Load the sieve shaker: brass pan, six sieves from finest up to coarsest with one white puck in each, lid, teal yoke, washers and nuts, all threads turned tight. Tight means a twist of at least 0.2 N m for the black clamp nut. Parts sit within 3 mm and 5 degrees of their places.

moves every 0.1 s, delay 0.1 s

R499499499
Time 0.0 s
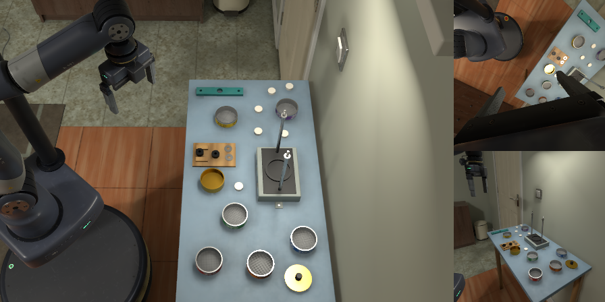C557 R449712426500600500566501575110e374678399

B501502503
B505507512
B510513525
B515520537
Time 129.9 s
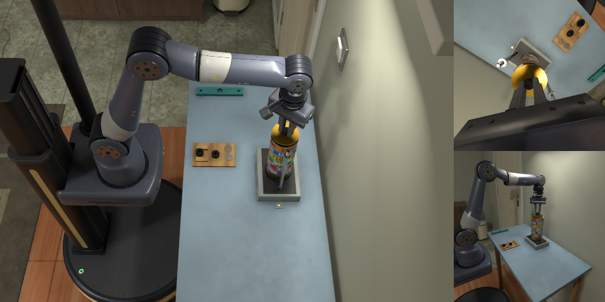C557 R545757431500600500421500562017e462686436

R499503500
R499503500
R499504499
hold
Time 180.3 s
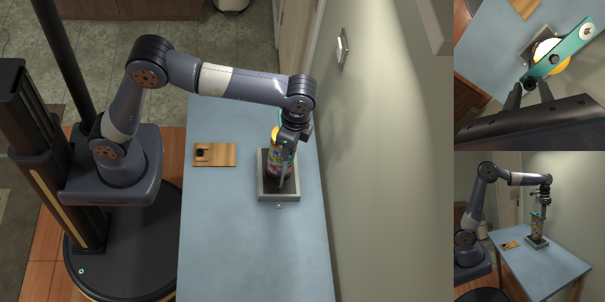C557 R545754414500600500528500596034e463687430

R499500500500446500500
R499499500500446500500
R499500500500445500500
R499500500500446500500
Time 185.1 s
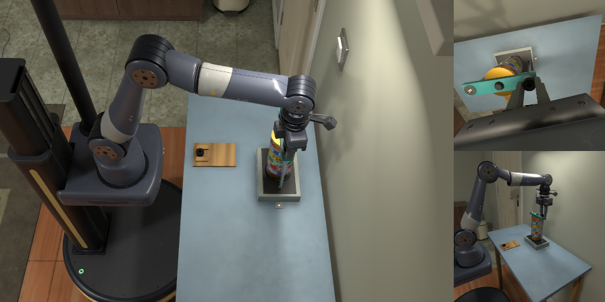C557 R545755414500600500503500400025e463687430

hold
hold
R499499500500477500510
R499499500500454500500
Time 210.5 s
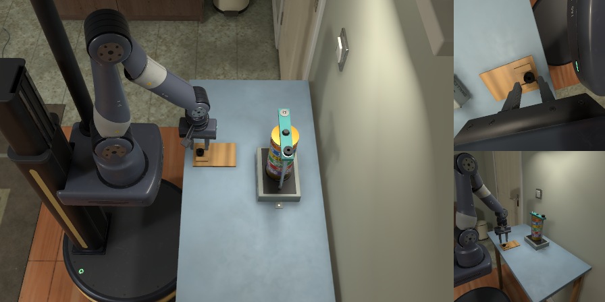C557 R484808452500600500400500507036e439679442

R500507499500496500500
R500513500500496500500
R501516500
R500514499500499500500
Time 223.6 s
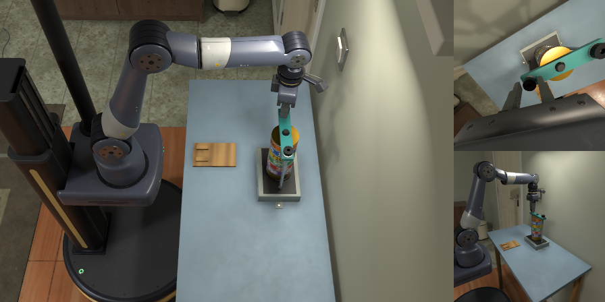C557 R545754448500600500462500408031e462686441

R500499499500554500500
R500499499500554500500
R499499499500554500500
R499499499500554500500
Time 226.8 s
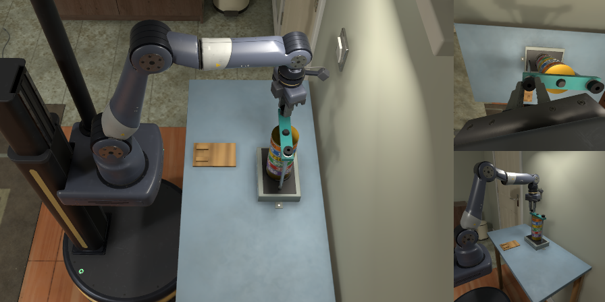C557 R545755448500600500551500414033e462686441

R499500500500446500500
R499499499500445500500
R499499499501445500500
R499499499501446500500
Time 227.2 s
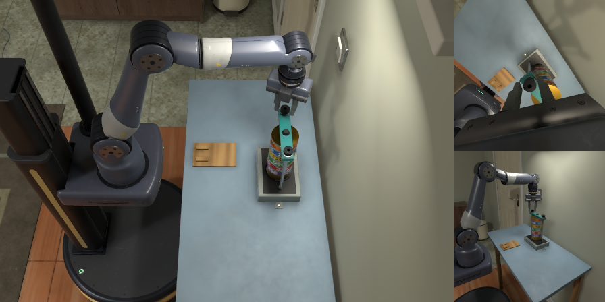C557 R545755448500600500598500480035e462686441

R499500499500446500500
R499500499500446499500
R499499500500446500500
R499499500500445500500
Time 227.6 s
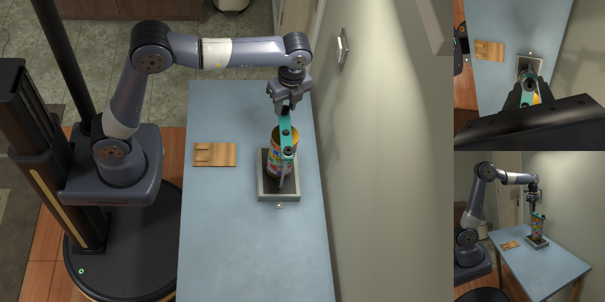C557 R545755448500600500581500559035e462686441

R500500500500445500500
R499499499500446500500
R499499499500446500500
R499499499500445499500
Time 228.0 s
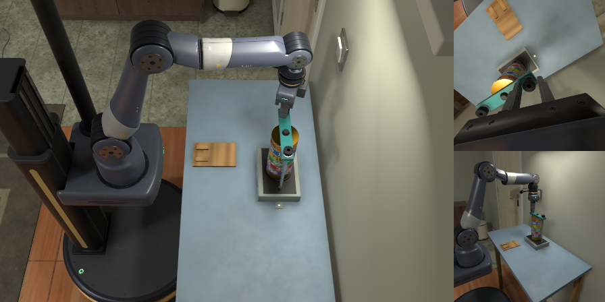C557 R545755448499600500511500599035e462686441

R499500499500445499500
R499499499499446500500
R500499500499446500500
R499500500500446500500
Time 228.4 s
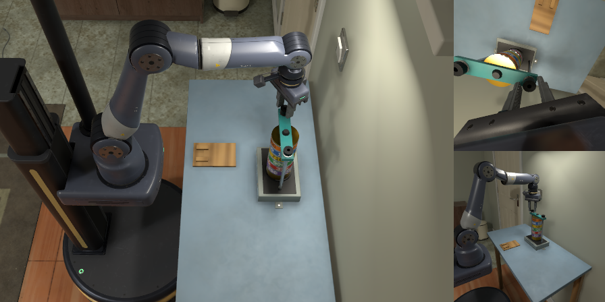C557 R545755448500600500433500574035e462686441

R499500499500445500500
R499499499500445500500
R499499500500445500500
R499499500500446500500
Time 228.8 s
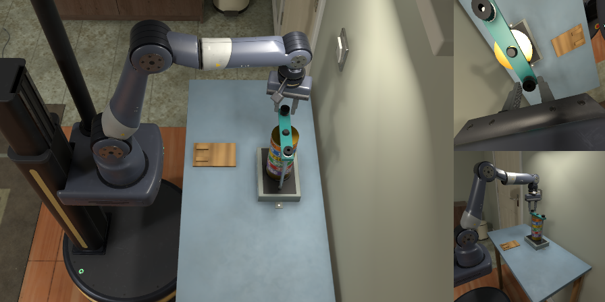C557 R545755448500600500400500500035e462686441

R499500499500446499500
R500500499500445499500
R499499500500446500500
R499499500500446500500
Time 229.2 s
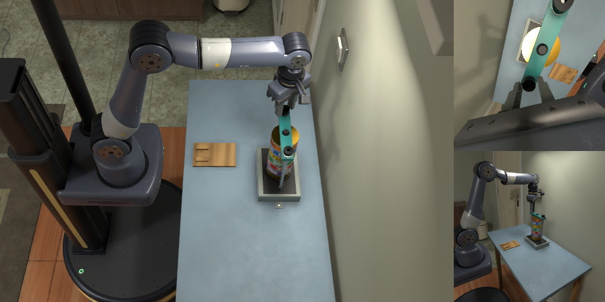C557 R545755448500600500433500426035e462686441

R499499499500451500500
R499499499500469500500
R500500499500489499500
hold
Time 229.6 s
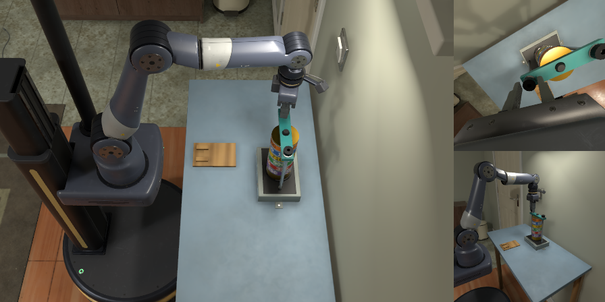C557 R545755448500600500485500401035e462686441

hold
R499499500500523500479
R499499500500546500500
R499499499500554500500
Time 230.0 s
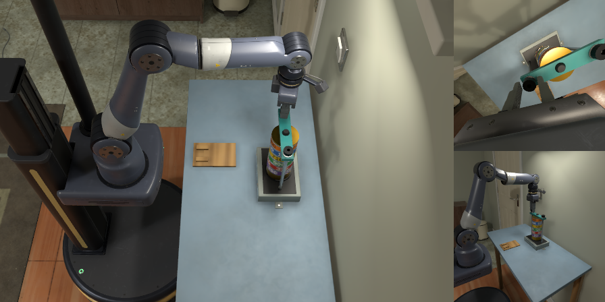C557 R545755448500600500462500407028e462686441

R499499500501555500500
R499499500501555500500
R499499500500555500500
R499499499500554500500
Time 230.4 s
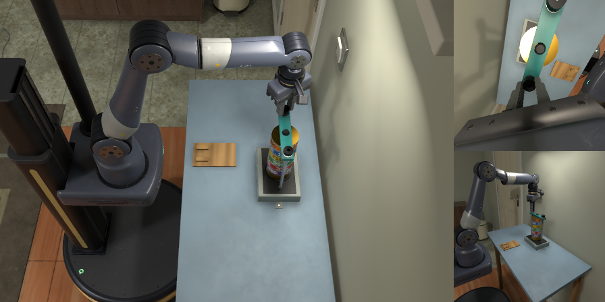C557 R545755448500600500406500466025e462686441

R499499499501555500500
R499499499501554500500
R499499499500554500500
R499499500500555500500
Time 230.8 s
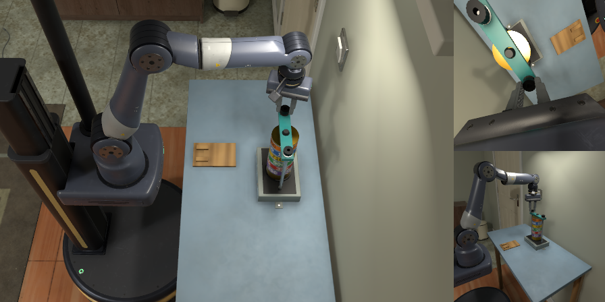C557 R545755448500600500412500547025e462686441

R499499500501554500500
R498499500501554500500
R498499500501554500500
R498499500501553500500
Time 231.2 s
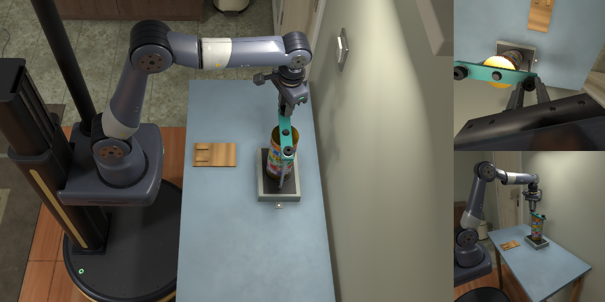C557 R545755448500600499476501597025e462686441

R498499500501554500500
R498499500501554500500
R498499500501555500500
R498499500501555500500
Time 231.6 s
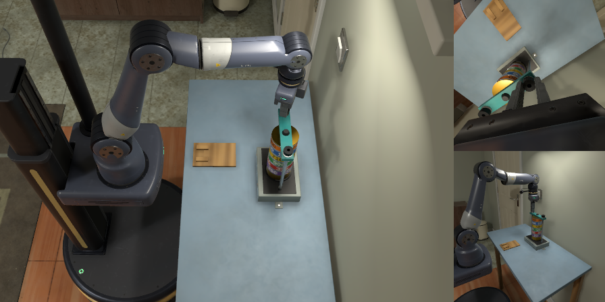C557 R545755448500600499555500584025e462686441

R498499500501555500500
R499499500501554500500
R499499500501555500500
R499499500501555500500
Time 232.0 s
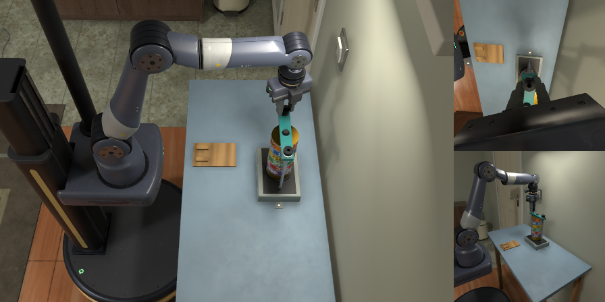C557 R545755448500600500599500516025e462686441

R499499500501555500500
R499499500501555500500
R499499500500554500500
R499499500500556500500
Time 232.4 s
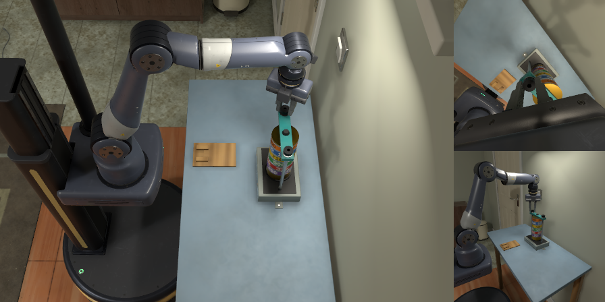C557 R545755448500600500578500437025e462686441

R499499500500551500500
R499499500500531500500
R499499500500511500500
hold
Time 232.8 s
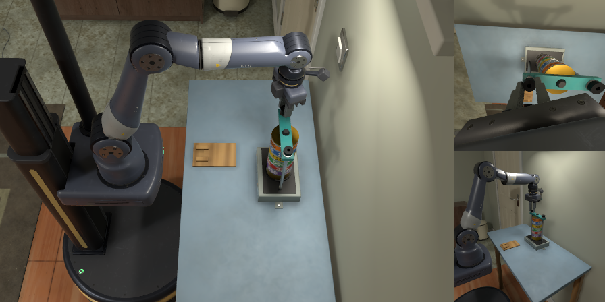C557 R545755448500600500529500404025e462686441

hold
R499499500500476500510
R499499500500453500500
R499499500500447500500
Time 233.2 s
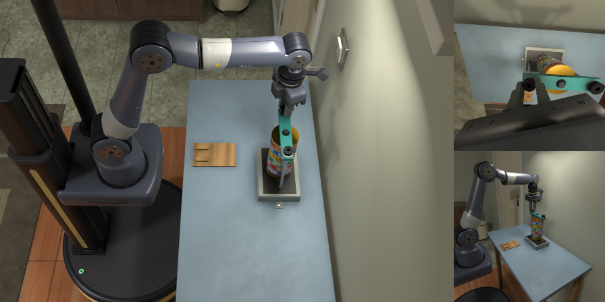C557 R545755448500600500552500414032e462686441

R499500499500446500500
R499500499500445500500
R499500499500445500500
R499499499500445500500
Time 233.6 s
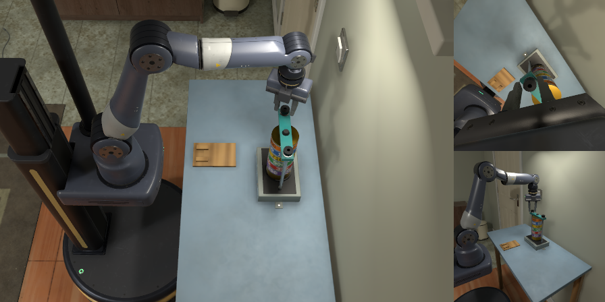C557 R545755448500600500598500481035e462686441

R499499499500446500500
R499499499500445500500
R499500500500446500500
R499500500500446500500
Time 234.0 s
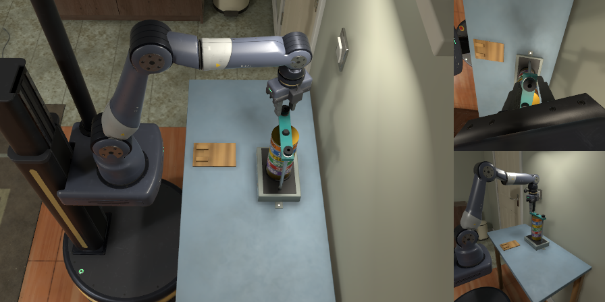C557 R545755448500600500580500560035e462686441

R500499499500446500500
R500499499500446500500
R499499499500446500500
R499500500500445500500
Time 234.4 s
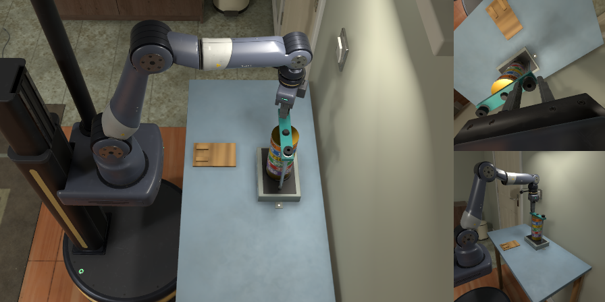C557 R545755448500600500511500599035e462686441

R499500500500446500500
R499499499500445499500
R499499499500446499500
R499499499499446500500
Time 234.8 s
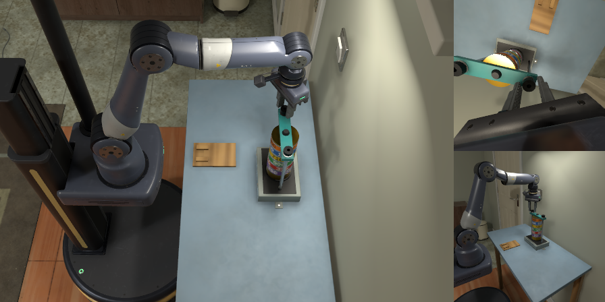C557 R545755448500600500433500574035e462686441

R500500500499446500500
R499499500500446500500
R499499500500445500500
R499499499500446500500
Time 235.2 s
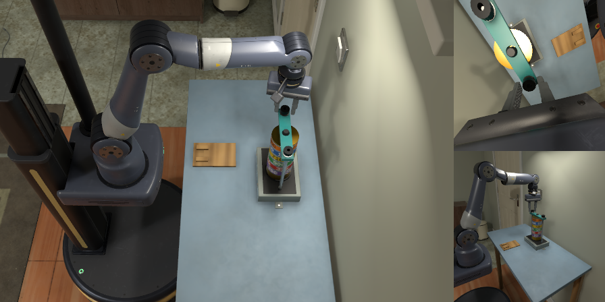C557 R545755448500600500400500500035e462686441

R499500499500446500500
R499500499500446500500
R499499500500445499500
R500499500500446499500
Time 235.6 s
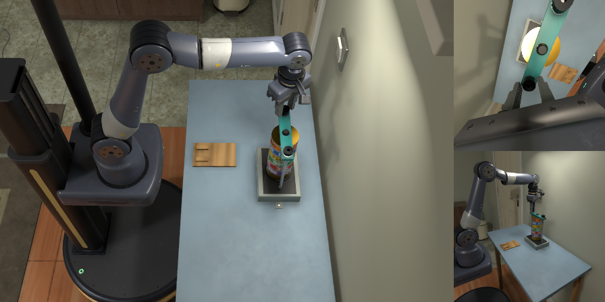C557 R545755448500600500432500427035e462686441

R499499499500449500500
R499500499500469500500
R499500499500489500500
hold
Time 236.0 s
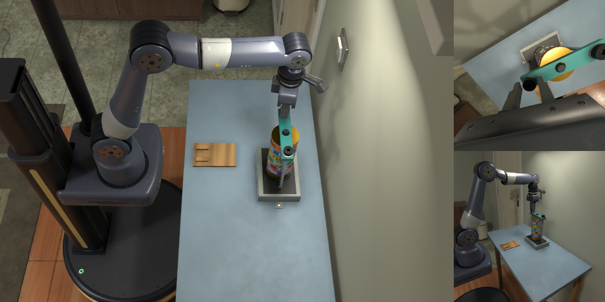C557 R545755448500600500485500401035e462686441

hold
R500499500500523500479
R499499500500547500500
R499499499500554500500
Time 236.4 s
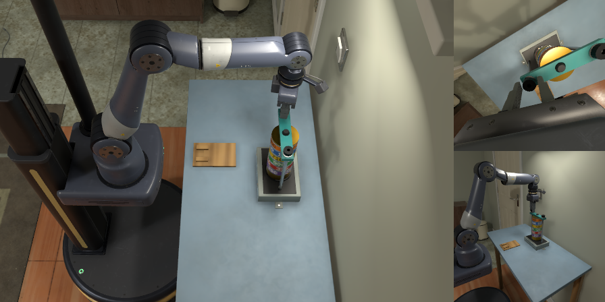C557 R545755448500600500462500408027e462686441

R499499500500554500500
R499499500500555500500
R499499500500555500500
R499499500500556500500
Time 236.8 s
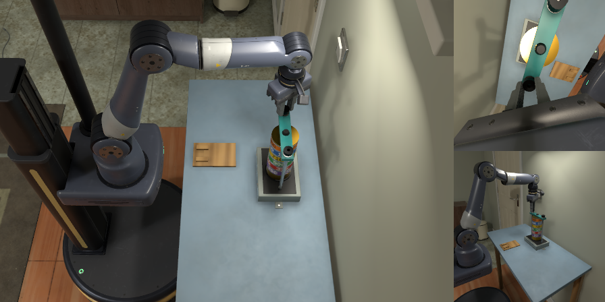C557 R545755448500600500406500466025e462686441

R499499500501555500500
R499499500501555500500
R499499500500554500500
R499499500500555500500
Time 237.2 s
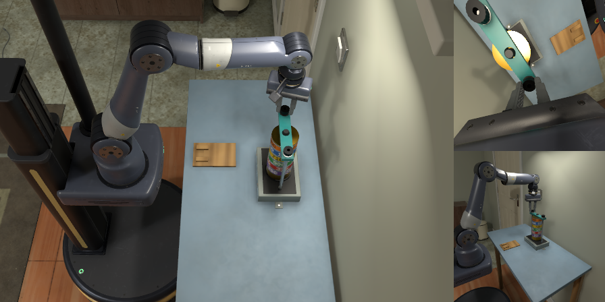C557 R545755448500600500412500547025e462686441

R499499500500553500500
R499499500500554500500
R499499500501554500500
R499499500501554499500
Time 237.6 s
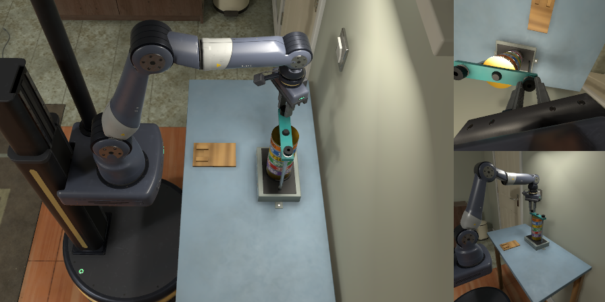C557 R545755448499600500476500597025e462686441

R499499500500553500500
R499499500500554500500
R499499500500554500500
R499499500501554500500
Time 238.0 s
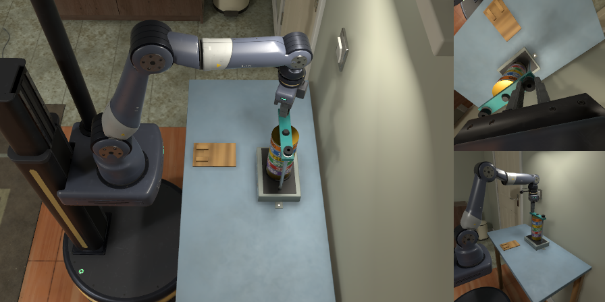C557 R545755448500600499555501584025e462686441

R499499500501555500500
R499499500500555500500
R499499500500554500500
R499499500500555500500
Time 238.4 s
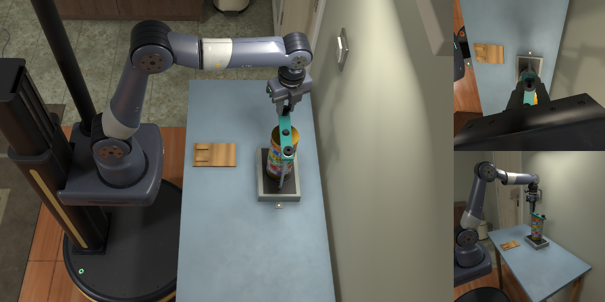C557 R545755448500600500599500515025e462686441

R499499500500555500500
R499499500500555500500
R499499500500553500500
R499499500501555500500
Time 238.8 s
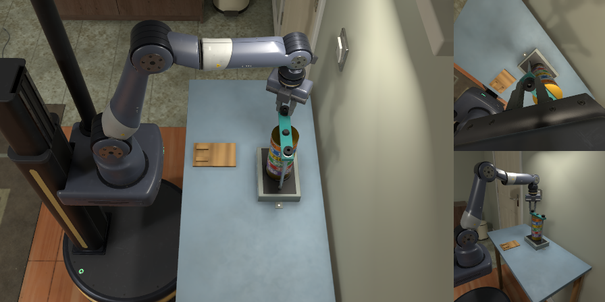C557 R545755448500600500578500437025e462686441

R499499500501551500500
R499499500500532500500
hold
R499499500500501500500
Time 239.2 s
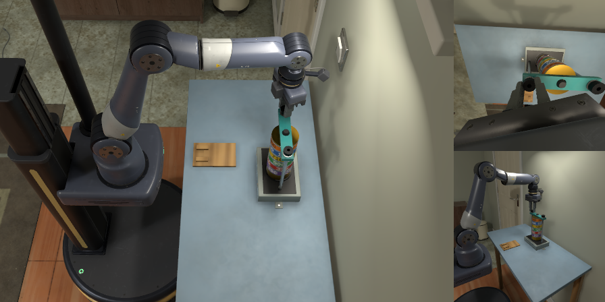C557 R545755448500600500529500404025e462686441

hold
R499499500500496500510
R499499500500477500500
R499499500500456500500
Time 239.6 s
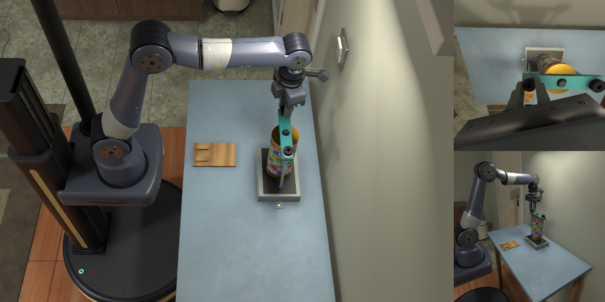C557 R545755448500600500536500407030e462686441

R499500499500447500500
R499500499500445500500
R499500499500445500500
R499499499500446500500
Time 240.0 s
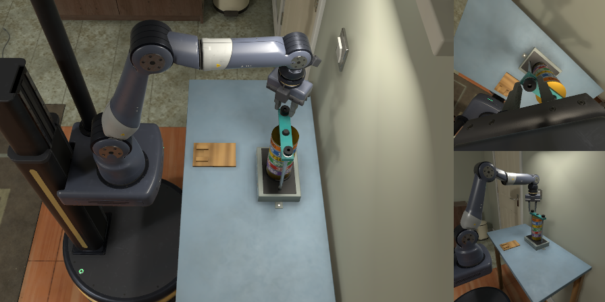C557 R545755448500600500592500460035e462686441

R499499499500446500500
R499499499500445499500
R499500500500445499500
R499499500500446500500
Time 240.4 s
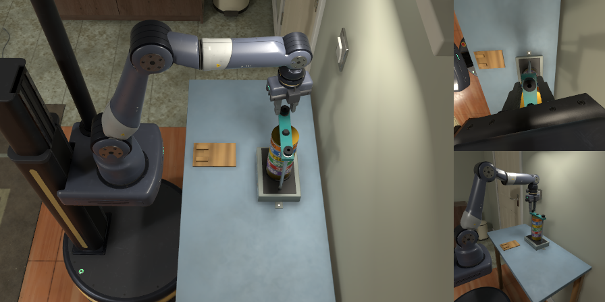C557 R545755448500600500591500542035e462686441

R499499499500447500500
R499500499500446500500
R499500499500446500500
R500499500499446500500
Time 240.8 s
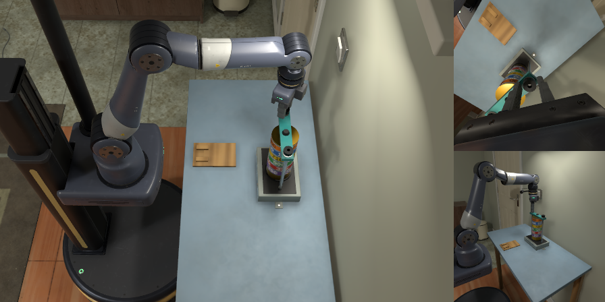C557 R545755448500600500530500595035e462686441

R500499499499446500500
R499499499500446500500
R499500499500445500500
R499499500500445500500
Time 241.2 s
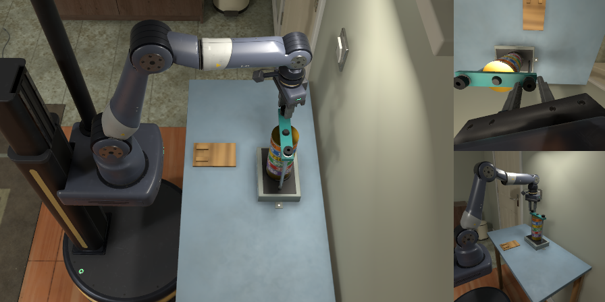C557 R545755448500600500450500587035e462686441

R499499500500446500500
R499500499500447500500
R499500499500445500500
R499499500500445499500
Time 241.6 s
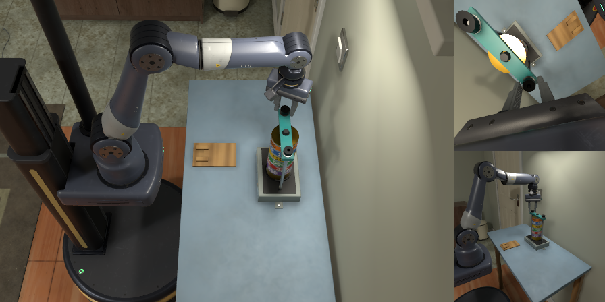C557 R545755448500600500402500522035e462686441

R499499500500445499500
R499499499500446500500
R500500499499445500500
R500500499500445499500
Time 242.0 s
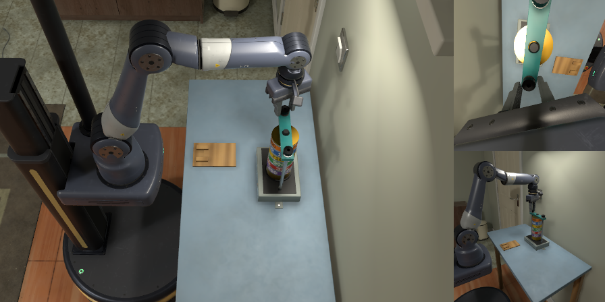C557 R545755448500600500418500443035e462686441

R499499500500445500500
R499499499500449500500
R499500500500468500500
R499499500500490500500
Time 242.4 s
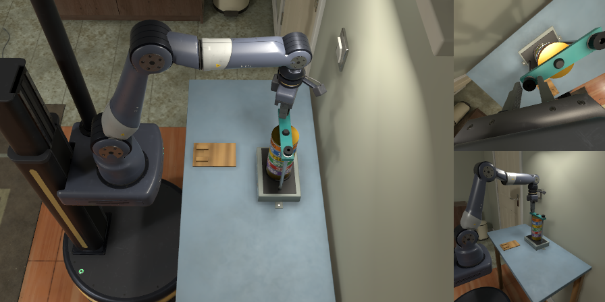C557 R545755448500600500481500402035e462686441

hold
hold
R499500499500523500479
R499500499500546500500
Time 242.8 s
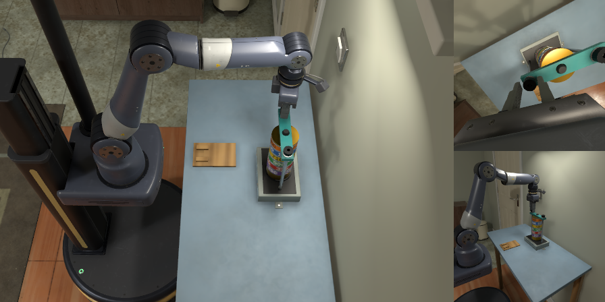C557 R545755448500600500480500402035e462686441

R499499499500554500500
R499499499500555500500
R499499499500555500500
R499499499500554500500
